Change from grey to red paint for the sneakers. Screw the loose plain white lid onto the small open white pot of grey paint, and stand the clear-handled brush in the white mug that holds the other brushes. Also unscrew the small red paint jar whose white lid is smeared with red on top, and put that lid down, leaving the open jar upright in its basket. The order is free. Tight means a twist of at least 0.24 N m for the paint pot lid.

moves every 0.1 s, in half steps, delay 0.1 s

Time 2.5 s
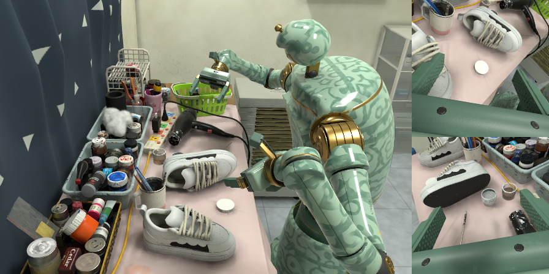C530 R497645567462538416408489537101e572655649 L526639441459551576585490552092e593667392

R428500420486492520497e412556446 L510530508498526524500
R440502412492494518500 L506514504500514512500
R454508404500496514497 L502504502500504504500
R470510398508496510500
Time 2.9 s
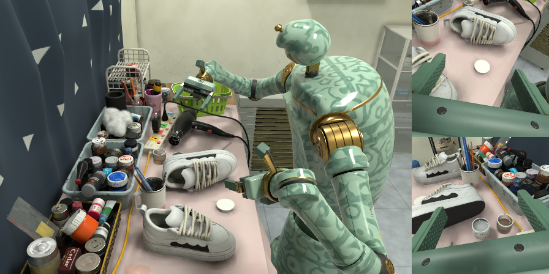C530 R484646548463528412408480532095e554664637 L527643442463546581591500541092e596671395

R488512394516498504497
R506514394524498500500
R520516396530498498497e420482440
R530516400534500494500
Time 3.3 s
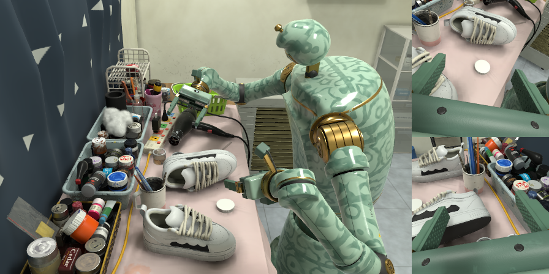C530 R484649526465541416407474526089e537663625 L527643442463547580591500542092e596670395

R538516404536500490500
R546516406538500488500
R552518410540500488495
R554516412540502488500
